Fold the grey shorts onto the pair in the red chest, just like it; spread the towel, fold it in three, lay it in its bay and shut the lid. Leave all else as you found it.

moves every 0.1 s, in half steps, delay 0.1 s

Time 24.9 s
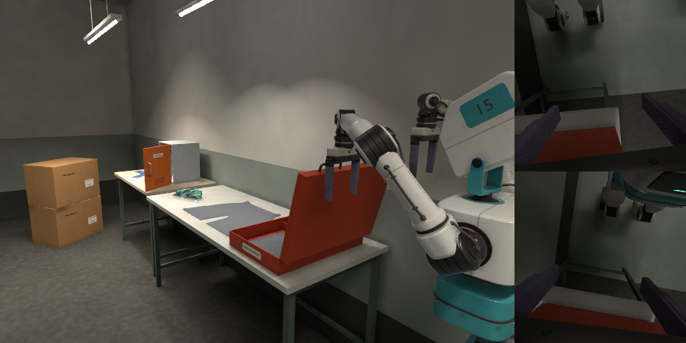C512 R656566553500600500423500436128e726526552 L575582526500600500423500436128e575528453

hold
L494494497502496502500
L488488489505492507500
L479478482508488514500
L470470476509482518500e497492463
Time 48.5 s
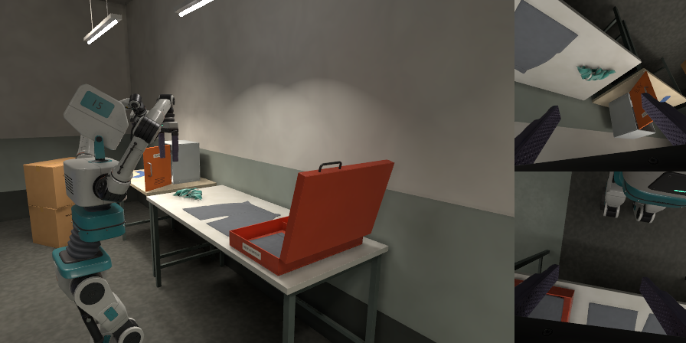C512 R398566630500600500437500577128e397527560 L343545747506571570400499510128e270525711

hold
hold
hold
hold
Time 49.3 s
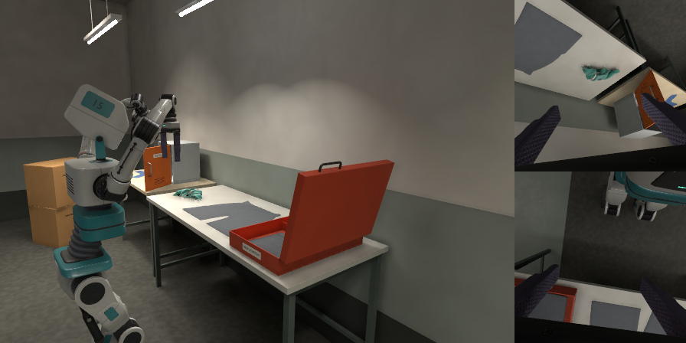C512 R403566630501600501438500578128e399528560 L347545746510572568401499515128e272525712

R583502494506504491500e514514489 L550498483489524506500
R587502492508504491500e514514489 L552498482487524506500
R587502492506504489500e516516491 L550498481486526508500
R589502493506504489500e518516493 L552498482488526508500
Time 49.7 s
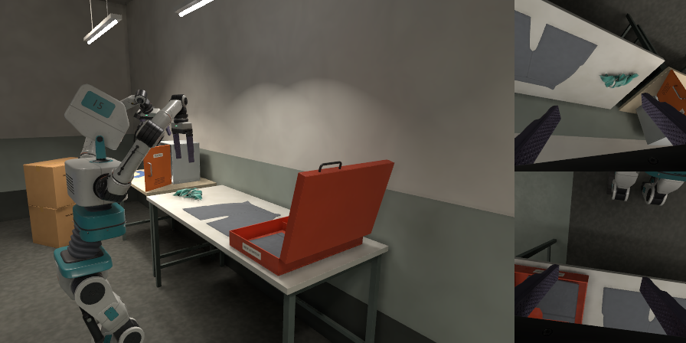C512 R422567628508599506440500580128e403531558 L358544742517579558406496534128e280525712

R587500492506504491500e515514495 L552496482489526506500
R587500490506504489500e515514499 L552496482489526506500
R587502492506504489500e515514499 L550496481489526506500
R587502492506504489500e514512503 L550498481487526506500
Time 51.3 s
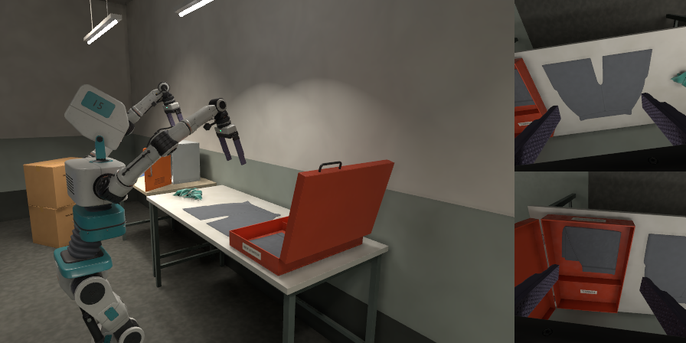C512 R478567624529594518447500585128e413540564 L390542730527594520440500580128e320531699

hold
B504500500
B517500500
L504502503 B532500501
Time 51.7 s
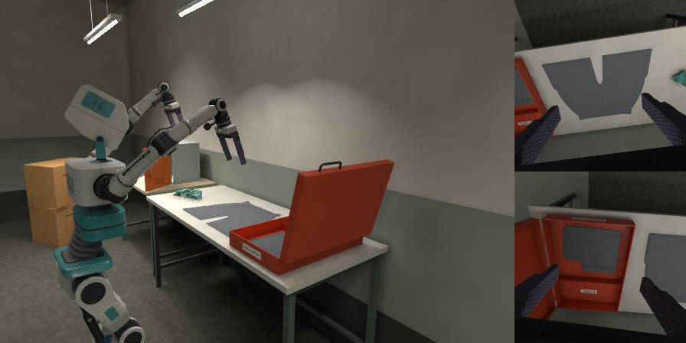C512 R479566625529594518447500585128e415540566 L391541731528594521440500580128e322531700

B539500501
B536500500
B523500500
B509500502
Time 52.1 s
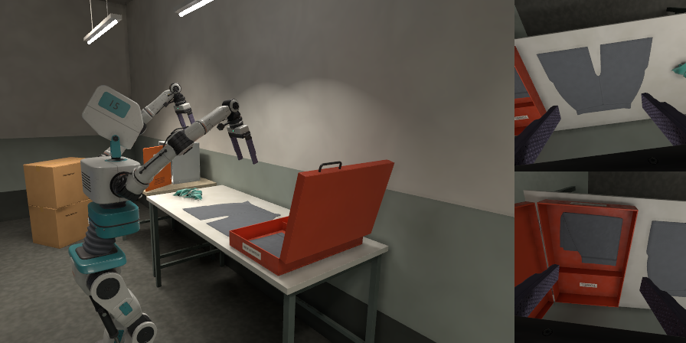C512 R492568636528594518447500585128e427540575 L405543742527594520439500580128e334531710

B508500510
B519500522
R505504507500500500500 L505504507 B532501535
L506508511 B543502545
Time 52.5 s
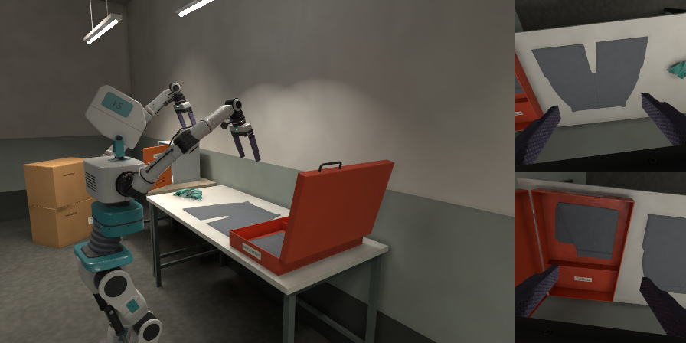C512 R497567651528594520441500581128e436540587 L402542751526594523434500575128e335531716

R501502506 B552503554
R497498504 B558503560
B562503564
R501502504 B563504566
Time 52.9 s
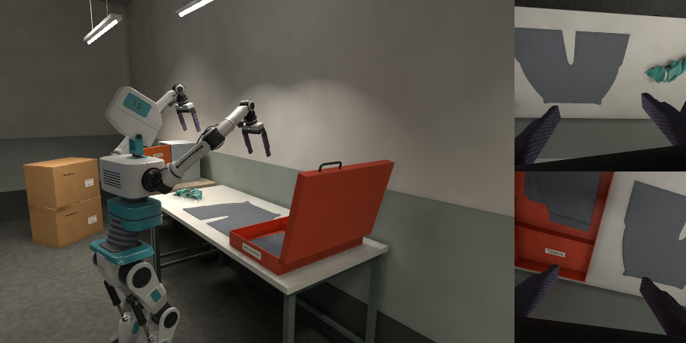C512 R507567701523594525428500569128e459540627 L396542782522594527422500562128e336531735

L498502502 B562504565
B559504562
B554503557
B546502549
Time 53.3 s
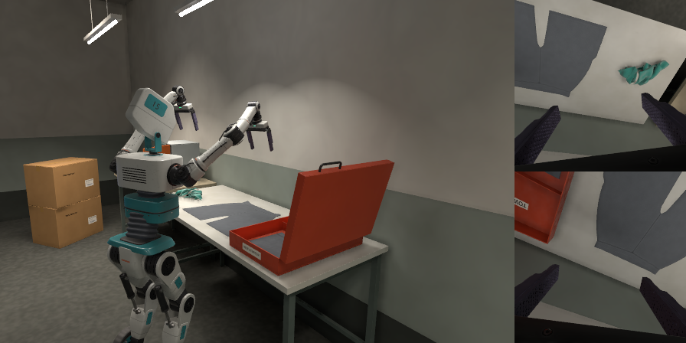C512 R508567755518594528416500554128e475540673 L383542813516594530411500546128e332531755

R501498496 L501498496 B537501540
B527501529
R499498494 L501498496 B516501517
R502498492 L503498496
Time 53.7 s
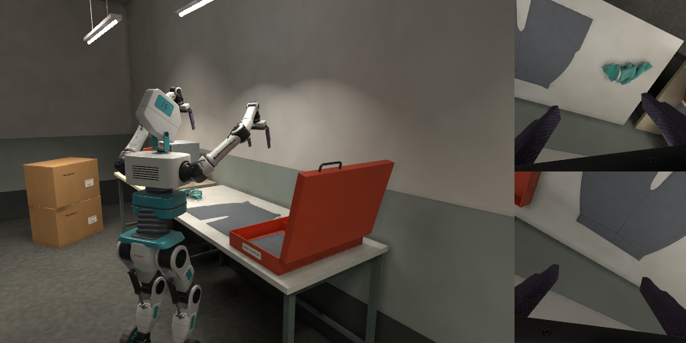C512 R504567781516594530411500545128e479540696 L375542827513594531407500537128e330531764

hold
hold
hold
hold
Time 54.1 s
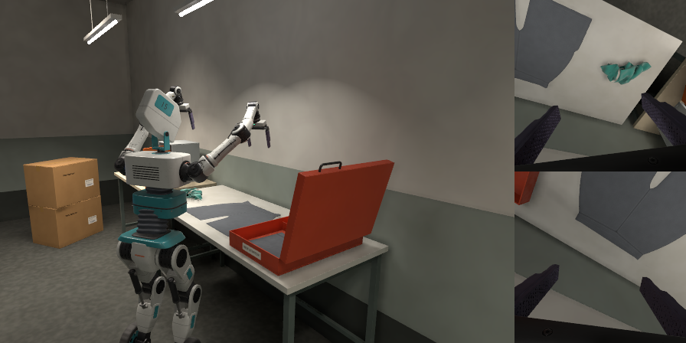C512 R505567779516594530411500546128e480540695 L375542826513594532407500538128e331531763

R498510508502508502500 L500512500498494500500
R495518513505516507495 L501524496496490497495
R492528521506524509500 L501534496496486497500
R489534526506530511491 L501544494494480497491
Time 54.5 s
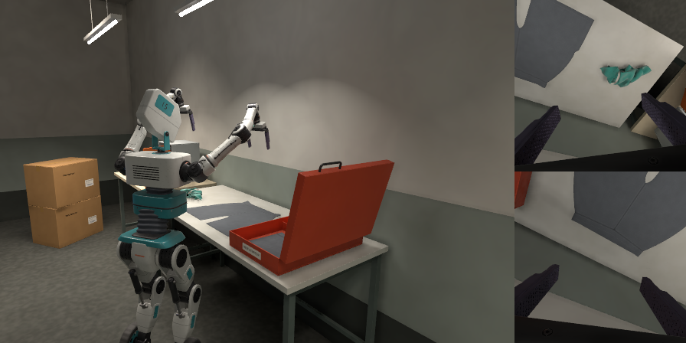C512 R504571782515594532417495555128e480541695 L375547825512594531405502531128e324531766

R491538527508532512500 L503548493493478495500
R490538529508532512497 L501548494493480495493
R490538529508532512500 L501546494493480497500
R490538529508532512496 L501548494493480497497
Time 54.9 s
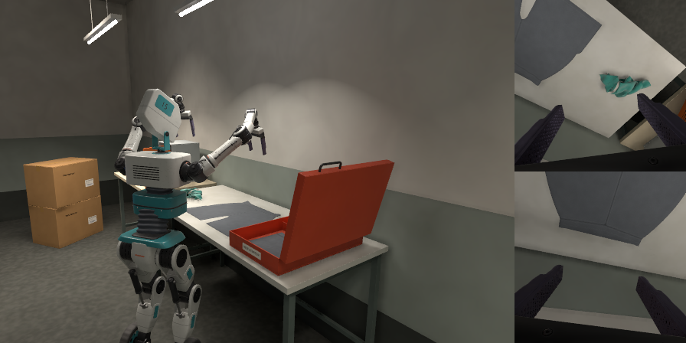C512 R501579789515593533434485574116e482543697 L375558824510596528401506514115e316532769

R492536529510534512500 L503548494494480497500
R490536529510532512497e510518510 L501546494494478497496
R489536526508532512500 L501546494493478497500
R490538529508532512496 L501548494493480495497
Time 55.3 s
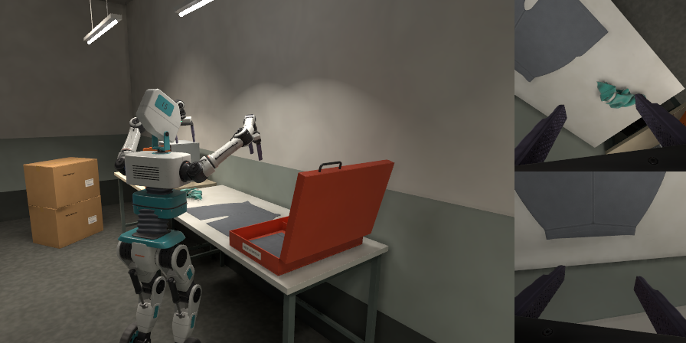C512 R499588795515593535457474587109e483546700 L376568823508597525400509497108e312535772

R490536531508532512500 L501548494493480495500
R491536527508532512497 L501546494493480497496e489506506
R491536527510532512500 L503546493494480497500
R491538527510532512496e507520516 L503546493494478497497
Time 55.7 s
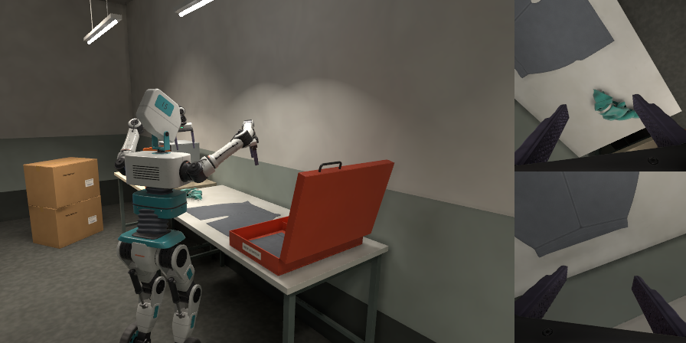C512 R497596802515592537483466592102e483548703 L376579821507597522403511481101e308537774

R490538529508532512500e504522519 L501548494493478497500
R490538529508532512497 L501548496493480497496
R490536529508532512500 L503546494494480497500
R491534527510532512496 L502546492495480495497
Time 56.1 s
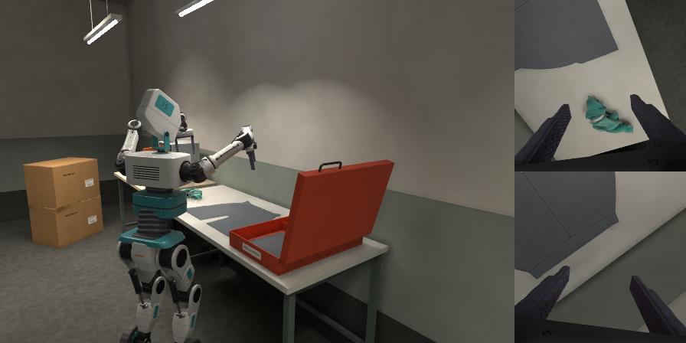C512 R495604808517591538510460591095e483552707 L377590820506598518407512464094e307539776

R493536527510532512500 L501546494495480495500
R490536529508532512496 L503546494493480497496
R490538529508532514500 L503548494493478497500
R491536527509532514496 L503548494494478497496e495508505
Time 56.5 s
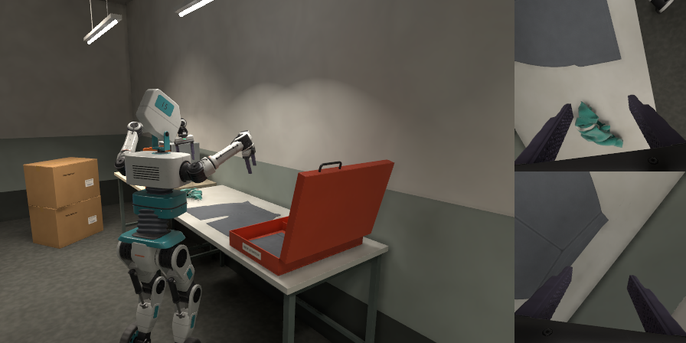C512 R493613814518590540536457582087e482554712 L378600819507599514415513449087e305542778

R489536526509530514500 L501546494494480497500e497506506
R488536528509530514496 L503544493493480497496
R490538529509530516500 L503546494493480495500
R490536529509530516496 L503548494495480495496
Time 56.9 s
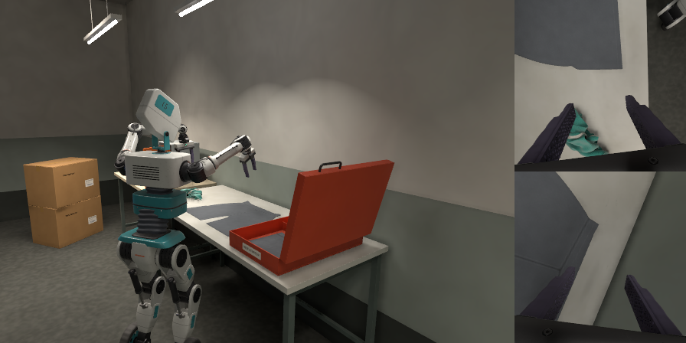C512 R491621820517589542560457568079e480557717 L378611817507599511425513435079e304545780

R491536527509530514500 L501546494494480497500
R491536527509530514497e498526520 L501546494494480497496
R490536529511532516500 L503546494494478497500
R490536529511532516496 L503546494493478497496
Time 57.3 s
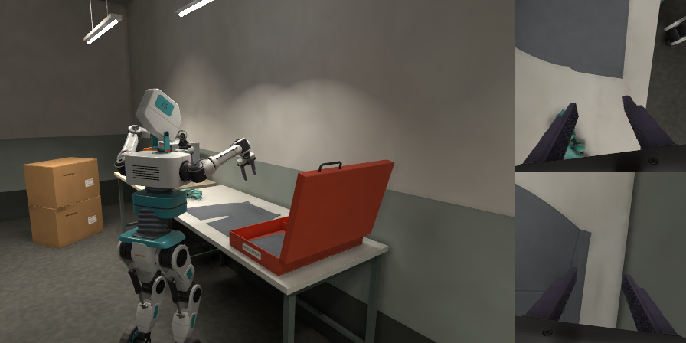C512 R488629827516588544579462548072e479562722 L379621816508599508437511423071e304548782

R490536529509530514500 L503546494493480495500
R490536529509530514496 L503546494495480495496e499510506
R490536529509530514500 L503546494494480497500e503508505
R491536527509530516496 L503546493494480497496
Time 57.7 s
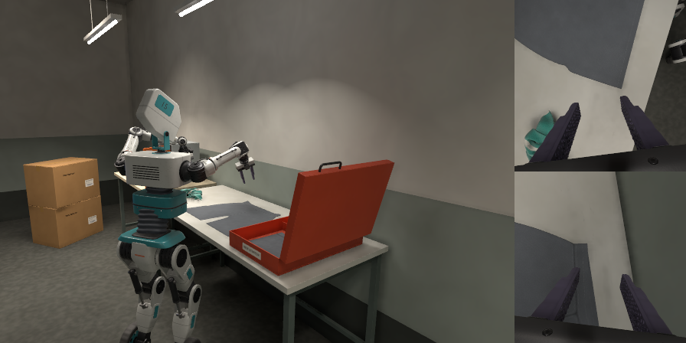C512 R486637833517587546592469525064e476566728 L379632815510599505450509414063e304551784

R490536529509530516500 L503546493494480497500
R490536529511530514496e492534519 L503546494495478495497
R490536529511530514500 L503546494493478495500
R493536527509532514496 L503546494493480497496
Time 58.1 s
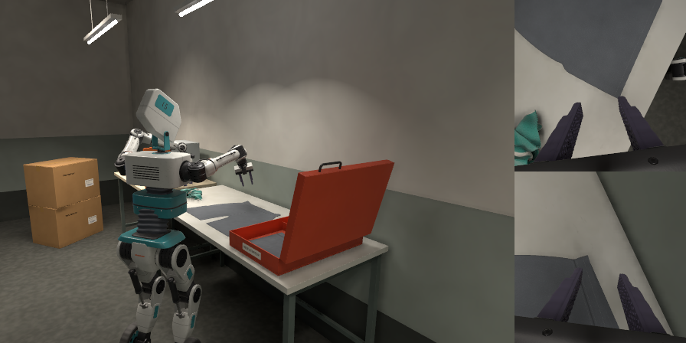C512 R484646839518586548598480500056e473573733 L380642813513599502466506406056e304555786

R490536529509530514500 L503546496494480497500
R491536527509530516496 L503546494494480497496
R491536527509530516500 L503544494495480495500
R491534527509530514500 L503544494495480495500e493530513
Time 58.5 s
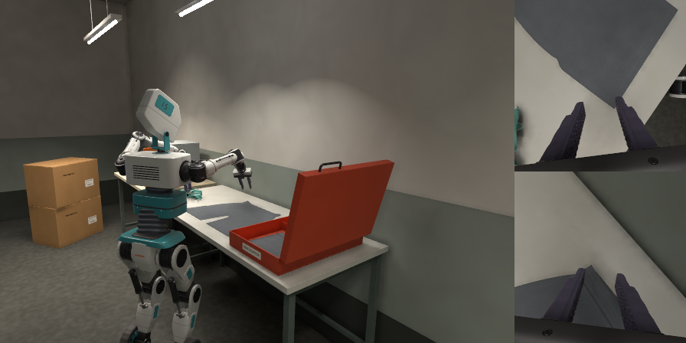C512 R482654845519585549597493475048e467580739 L381653812515599499481502402048e305559788

R494528521508524510500 L503536496494484497500e496530511
R495520515507516507500 L502526498496488497500e499518506
R498510508503508505500 L500512498
R499500504502502500497 L500502498500498500497
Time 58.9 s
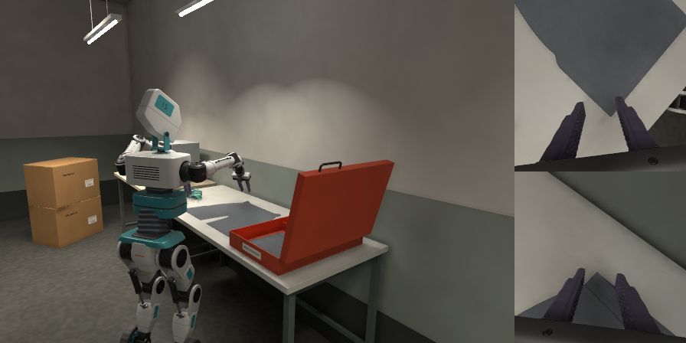C512 R481659849520584550593500462048e463585742 L381659812517598498491500400048e304563790

R500500500500500500497
R500500500500500500497
R500500500500500500497
hold
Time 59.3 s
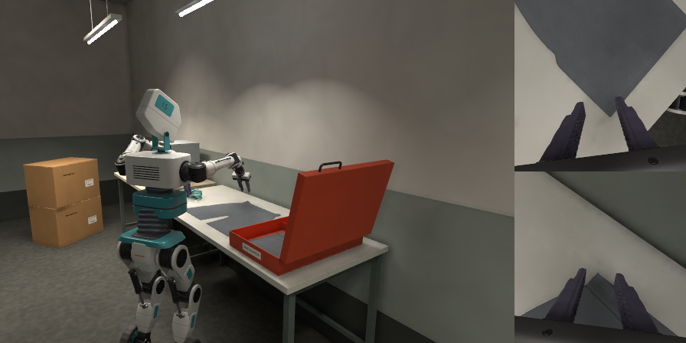C512 R481659849520584551593500462045e463585742 L381659811517598498491500400045e304563790

hold
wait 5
R500520500 L499522496
R500540500 L500544490
R498558500 L501562486e502538513
